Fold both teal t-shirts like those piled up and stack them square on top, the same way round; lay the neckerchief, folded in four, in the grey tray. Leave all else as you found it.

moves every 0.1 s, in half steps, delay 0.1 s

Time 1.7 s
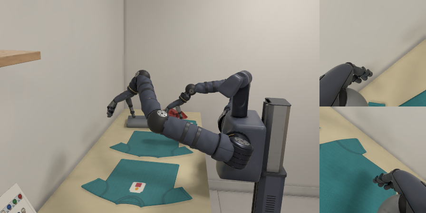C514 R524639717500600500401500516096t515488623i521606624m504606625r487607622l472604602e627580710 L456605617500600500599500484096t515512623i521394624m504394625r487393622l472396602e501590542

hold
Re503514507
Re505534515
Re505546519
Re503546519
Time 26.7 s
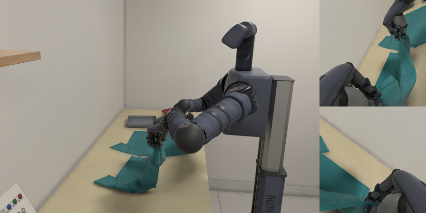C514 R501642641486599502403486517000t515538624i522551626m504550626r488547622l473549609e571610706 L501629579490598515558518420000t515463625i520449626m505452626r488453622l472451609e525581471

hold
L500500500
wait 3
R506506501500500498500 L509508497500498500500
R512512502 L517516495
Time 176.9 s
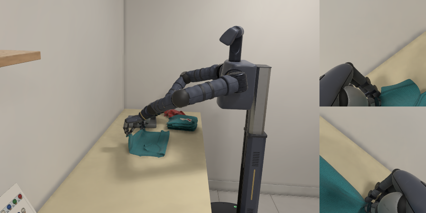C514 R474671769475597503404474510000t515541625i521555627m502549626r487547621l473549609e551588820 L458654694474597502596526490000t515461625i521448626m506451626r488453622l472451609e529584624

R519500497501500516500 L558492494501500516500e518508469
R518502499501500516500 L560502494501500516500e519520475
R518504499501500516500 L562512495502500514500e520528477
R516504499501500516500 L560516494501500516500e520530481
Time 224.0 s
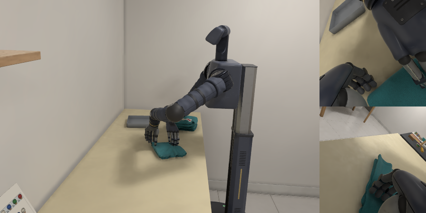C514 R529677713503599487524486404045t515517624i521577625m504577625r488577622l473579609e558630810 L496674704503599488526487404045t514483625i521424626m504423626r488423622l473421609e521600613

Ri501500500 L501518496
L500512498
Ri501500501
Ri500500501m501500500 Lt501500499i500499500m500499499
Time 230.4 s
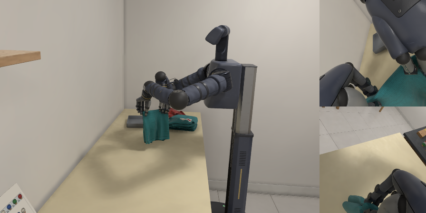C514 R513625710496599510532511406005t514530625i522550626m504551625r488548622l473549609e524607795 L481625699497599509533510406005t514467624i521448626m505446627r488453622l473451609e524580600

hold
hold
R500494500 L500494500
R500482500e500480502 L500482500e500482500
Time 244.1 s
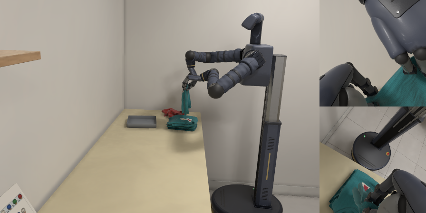C514 R556601818451587511585550481004t516531625i522550626m504551624r488547622l473549609e596555880 L548601785451587511585550482004t510466624i521449626m505445628r488453622l473451609e585587696

hold
hold
hold
hold
hold
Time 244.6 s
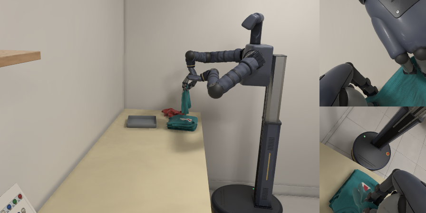C514 R556601818451587511585550481004t516531625i522550626m504551624r488547622l473549609e596555880 L548601785451587511585550482004t510466624i521449626m505445628r488453622l473451609e585587696

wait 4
R491500503 L491500503
R483500507 L481500507
R478500508 L474500508
R476500510500502500500 L474500510500502500500
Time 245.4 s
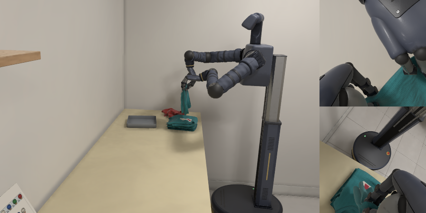C514 R553601819451587511585550481004t516531625i522550626m504551624r488547622l473549609e596554880 L546601786451587511585550482004t510466624i521449626m505445628r488453622l473451609e584587697

R472500509 L472500509
R472500509500502502500 L472500509500502500500
R470502511500502502500 L468502509500502502500
R467502513 L466502510500502502500e491490505
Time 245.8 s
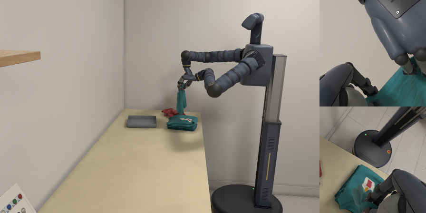C514 R547601821451587512584550480004t516531625i522550626m504551624r488547622l473549609e595554878 L539601788452587511585550480004t510466624i521449626m505445628r488453622l473451609e583586698

R465502512500502500500 L465502512
R465504512 L465504512500502500500
R465504512 L463504512
R463504512 L461504512
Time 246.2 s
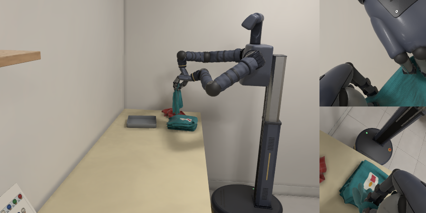C514 R539602824452587512584550479004t516531625i522550626m504551624r488547622l473549609e594554876 L532602791451587511584550479004t510466624i521449626m505445628r488453622l473451609e582584700

R461504512 L459504511
R457506513 L457506511e490492510
R453510514 L453508512e490490512
R451514514 L451512514
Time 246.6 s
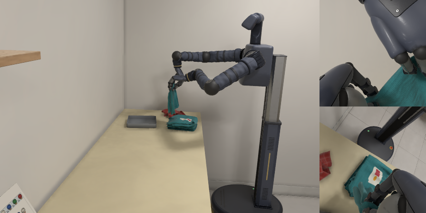C514 R530603826452587512584550479004t516531625i522550626m504551624r488547622l473549609e592553872 L522604794451587511584550479004t510466624i521449626m505445628r488453622l473451609e580583703

R451516514 L451516514
R453518514 L455520512
R466520510 L466522508
R479524504 L479526506
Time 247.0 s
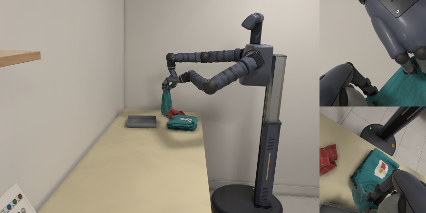C514 R520607829452587512584550479004t516531625i522550626m504551624r488547622l473549609e589553864 L512607797452587511584550479004t510466624i521449626m505445628r488453622l473451609e578583707

R493534503 L493534503
R504544501 L504542501e509514497
R508544499 L511544498
R513538498 L513540496
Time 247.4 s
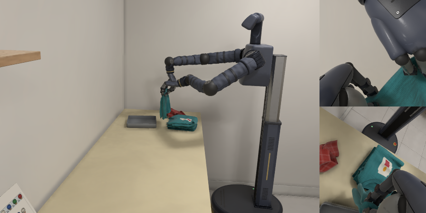C514 R519616830452587512584550479004t516531625i522550626m504551624r488547622l473549609e588556861 L511615797451587511584550479004t510466624i521449626m505445628r488453622l473451609e579586709

R523530496500502502500 L523532496
R534524494 L534524494502500502500
R542520493501500504500 L542520491501502504500
R546516492 L546518490501502504500
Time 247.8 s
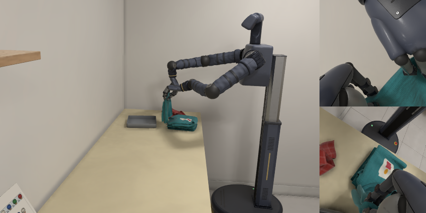C514 R524622829451586513583551479004t516531625i522550626m504551624r488547622l473549609e590560865 L516622796450586512584551480004t510466624i521449626m505445628r488453622l473451609e582590707

R548516492500500502500 L546516490501500504500e517514483
R542518493500500502500 L542518493
R536520494502500502500 L538520494500500502500
R534520494502500502500 L534520494500500502500
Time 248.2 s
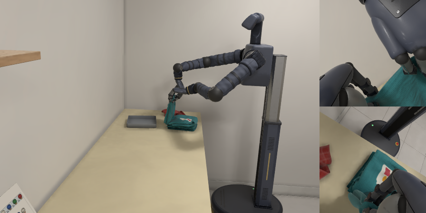C514 R534626827448585513582553480004t516531625i522550626m504551624r488547622l473549609e594563873 L526626795448585513582553480004t510466624i521449626m505445628r488453622l473451609e586594704

R534518494500500502500 L532518493
R531518495500500502500 L532518493502500502500
R529518495500502502500 L530518493
R527516495 L527518495500500502500
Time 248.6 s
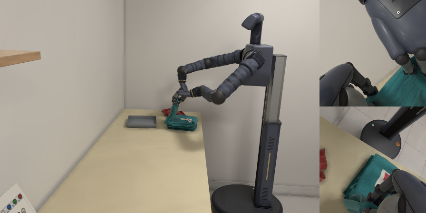C514 R541630826447584513581555480004t516531625i522550626m504551624r488547622l473549609e597566877 L532630793447584513581555480004t510466624i521449626m505445628r488453622l473451609e590597702

R525514496500500502500 L525516496500500502500e509506494
R523514496 L523514496
R521514498 L519512495500500502500
R517512497 L519514495
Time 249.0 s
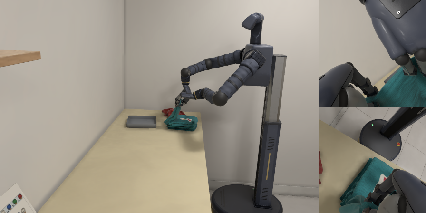C514 R546633825446583513581556480004t516531625i522550626m504551624r488547622l473549609e599568879 L538633792446583513581555480004t510466624i521449626m505445628r488453622l473451609e593599700

R511506498
hold
hold
hold
hold
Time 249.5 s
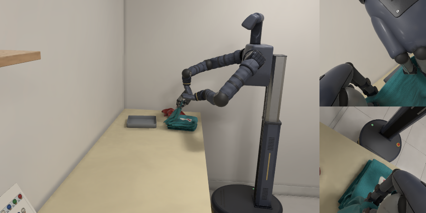C514 R548635824446583513581555480004t516531625i522550626m504551624r488547622l473549609e600569880 L539635792446583513581556480004t510466624i521449626m505445628r488453622l473451609e594600700

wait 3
R504504499502500502500 L506504499
R511508498 L513508498502500502500
R517512497500498502500 L517510495
R517512497500498502500 L519512495500498502500
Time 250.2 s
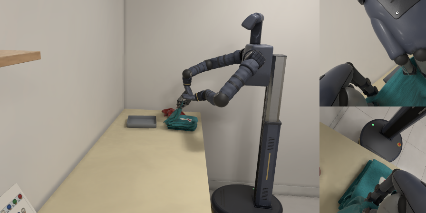C514 R549635824446583514580556480004t516531625i522550626m504551624r488547622l473549609e600570880 L541636792445583513580556480004t510466624i521449626m505445628r488453622l473451609e595601700

R517514497 L521514496499498504500
R519514497499498504500 L521516496
R521516498 L521518496502498502500
R521518496502498502500 L523520496502498502500e510508500
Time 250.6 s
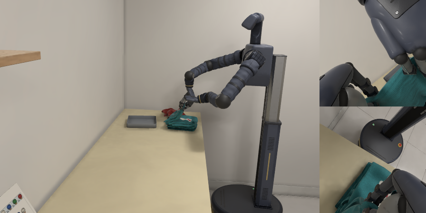C514 R552638823444582513580558481004t516531625i522550626m504551624r488547622l473549609e601571881 L545638791444582513579558481004t510466624i521449626m505445628r488453622l473451609e598603699

R521520496502498502500 L523520494501498504500
R521522496 L521520494
R521522496499500504500 L523522496500498502500
R521522496501498504500 L523522496499498504500
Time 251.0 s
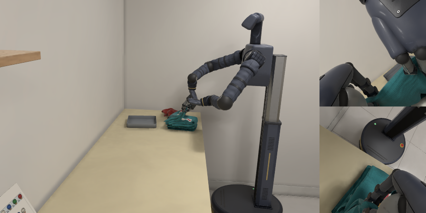C514 R557643822442581513579559483004t516531625i522550626m504551624r488547622l473549609e603574882 L550643789442580513579560483004t510466624i521449626m505445628r488453622l473451609e601605699

R521522498 L523524496
R519522497500498502500 L521524496502498502500
R517522497499498504500 L521522496502498502500
R517524497 L519522495
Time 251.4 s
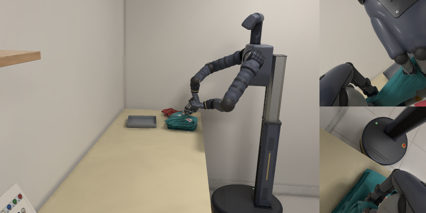C514 R561648821440579512578561484004t516531625i522550626m504551624r488547622l473549609e605576883 L554648789440579512578561484004t510466624i521449626m505445628r488453622l473451609e605608699

R517522497502500502500 L517522497499500504500
R515520497501500504500 L517522497e508506503
R514520498 L514520498502500502500e504506503
R512518500500500502500 L513518498502500502500e506506503
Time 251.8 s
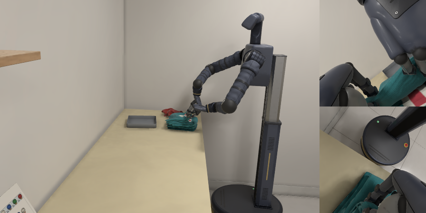C514 R564653820438578513576563485004t516531625i522550626m504551624r488547622l473549609e606579882 L558653788438578512576563485004t510466624i521449626m505445628r488453622l473451609e607610700

R510516500500500502500 L511516498
R508512499 L509514497500500502500
R506508499500500502500 L506508499
hold
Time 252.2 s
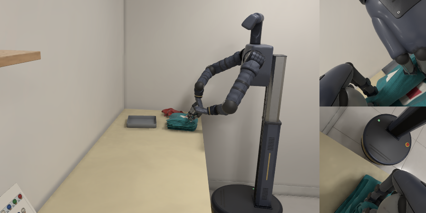C514 R567656820437577512575564485004t516531625i522550626m504551624r488547622l473549609e607581883 L560656788437577512575564485004t510466624i521449626m505445628r488453622l473451609e609611700

hold
hold
hold
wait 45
R502500500502500502500 L502500500502500502500
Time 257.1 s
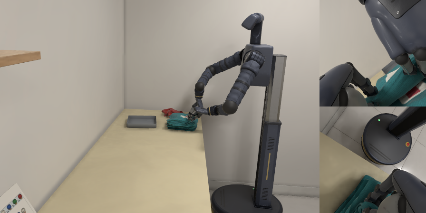C514 R567656820437577512575564485004t516531625i522550626m504551624r488547622l473549609e608582883 L560656788437577512575564485004t510466624i521449626m505445628r488453622l473451609e609612700

R504502503501502504500 L502502500501502506500
R506504503501502506500 L504504503501502506500
R505504505501502508500 L503504505501502506500
R503502505501502506500 L501502504501502506500
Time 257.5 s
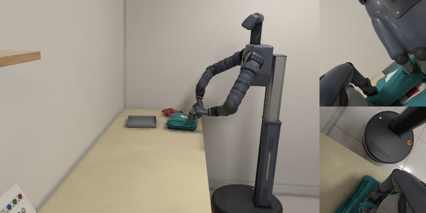C514 R567657821434574513573567485004t516531625i522550626m504551624r488547622l473549609e608582883 L561657788435574513573567485004t510466624i521449626m505445628r488453622l473451609e609612701

R503502505501502504500 L502502502501502506500
hold
hold
hold
